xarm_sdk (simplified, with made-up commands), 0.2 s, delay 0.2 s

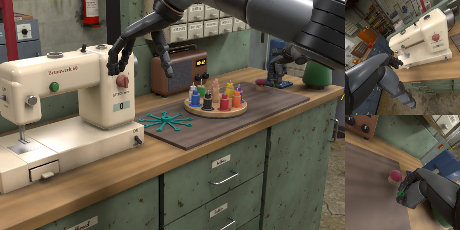R 509 -563 50, 2 -2 -100, 70 -72 3, 12, tips 17 32 123, 25 61 125, 6 61 124, -13 42 56. L 528 355 296, 0 0 -100, -98 -21 0, 96, tips 17 13 122, 29 -106 123, 6 -107 125, -18 -107 121. Camera -10 1158 538, 47 -81 -34, -86 -50 1
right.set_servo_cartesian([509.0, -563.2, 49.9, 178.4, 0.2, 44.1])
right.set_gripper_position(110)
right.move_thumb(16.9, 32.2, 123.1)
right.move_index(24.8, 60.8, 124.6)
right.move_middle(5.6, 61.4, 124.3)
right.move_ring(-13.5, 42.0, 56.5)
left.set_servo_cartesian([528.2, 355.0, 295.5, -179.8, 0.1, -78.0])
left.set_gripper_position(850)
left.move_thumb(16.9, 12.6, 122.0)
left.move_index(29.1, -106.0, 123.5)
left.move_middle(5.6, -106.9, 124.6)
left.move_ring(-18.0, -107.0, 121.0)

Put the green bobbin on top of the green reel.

right.set_servo_cartesian([550.5, -503.7, 102.4, 178.3, 0.2, 50.8])
right.set_gripper_position(0)
right.move_thumb(17.8, 40.1, 120.9)
right.move_index(23.9, 56.6, 123.2)
right.move_middle(5.6, 57.8, 122.8)
right.move_ring(-13.4, 42.1, 56.3)
left.set_servo_cartesian([528.1, 355.4, 295.4, -179.8, 0.0, -77.9])
